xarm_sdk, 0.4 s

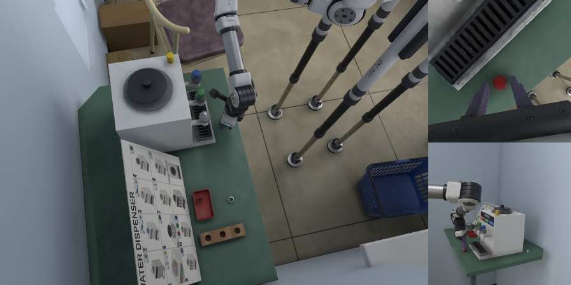R 634 112 30, 16 -12 -98, -59 -81 1, 40. Base. Camera 868 558 1121, -15 -32 -94, -95 30 5
arm.set_servo_cartesian([633.6, 111.5, 29.9, 179.6, -11.8, -35.7])
arm.set_gripper_position(306)
base.move(0.0, 0.0, 0.0)

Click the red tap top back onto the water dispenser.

arm.set_servo_cartesian([633.5, 111.5, 15.5, 179.7, -11.8, -35.7])
base.move(-0.1, -0.1, 0.0)
